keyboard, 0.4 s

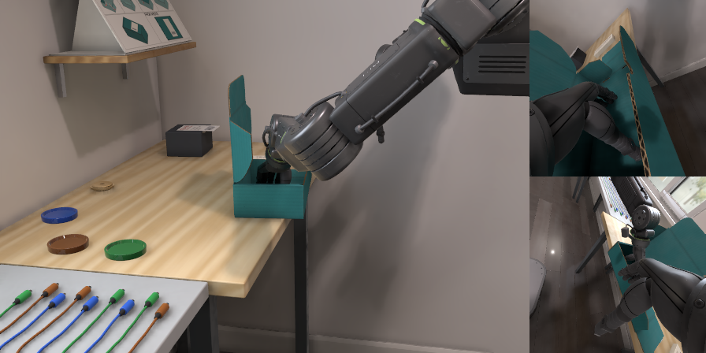R 220 319 1371, -1 100 1, -83 0 -56, 81, tips 13 -11 103, 18 90 104, 3 90 105, -10 90 103, -23 87 86. L 20 429 1306, -6 100 2, 21 3 -98, 81, tips 13 12 103, 17 -89 104, 5 -88 104, -11 -90 102, -24 -88 86. Base. Camera 1221, -1 28 96, 100 3 0

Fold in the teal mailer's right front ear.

R> a4 f31 w61 q4 L> thumb 0 -1 1 middle -1 -1 1
